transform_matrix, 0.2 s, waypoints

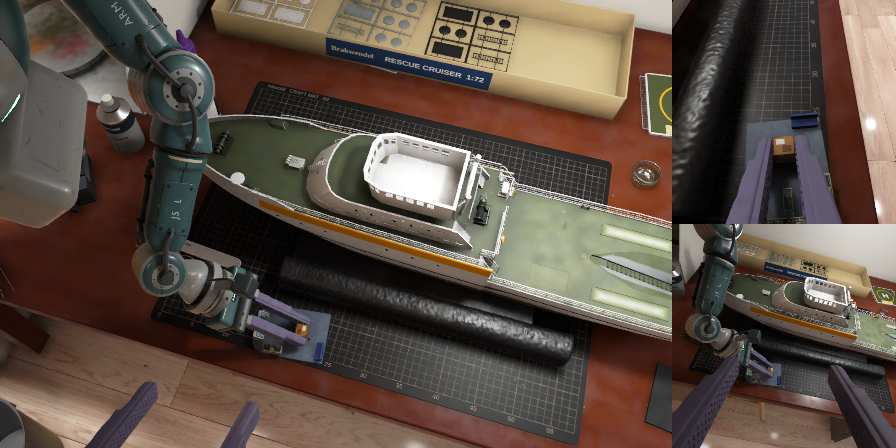R 385 -106 370, -12 80 -58, 96 24 13, 80. L 355 79 24, 69 20 -69, 28 -96 0, 18. Camera 539 -144 889, -22 41 -89, 90 44 -1
right matrix: -0.245 0.962 -0.121 0.385 0.546 0.240 0.803 -0.106 0.801 0.131 -0.584 0.370; gripper: 0.080
left matrix: 0.666 0.280 0.692 0.355 0.195 -0.960 0.201 0.079 0.720 0.001 -0.694 0.024; gripper: 0.018

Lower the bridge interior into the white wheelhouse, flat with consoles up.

left matrix: 0.666 0.280 0.692 0.356 0.195 -0.960 0.201 0.079 0.720 0.001 -0.694 0.036; gripper: 0.014
